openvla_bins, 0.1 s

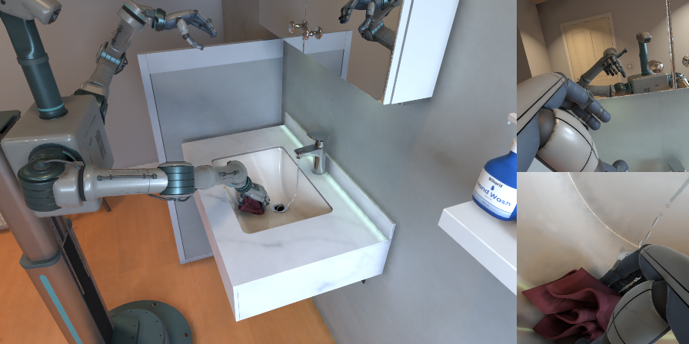R -24 122 1411, -19 67 72, 96 -3 29, 64, tips 15 8 122, 21 86 123, 4 87 123, -12 87 120, -28 88 105. L -160 -416 1117, 70 65 28, -63 76 -19, 46, tips 15 -14 122, 21 -75 123, 4 -75 123, -12 -78 120, -27 -85 105. Camera 1618, -1 -82 -58

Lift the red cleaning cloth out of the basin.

128 128 128 128 128 128 127 128 128 128 128 125 127 128 125 128 128 126 128 128 126 129 128 128 128 128 128 128 95 128 126 128 128 127 128 128 126 128 128 131 128 128 128 128
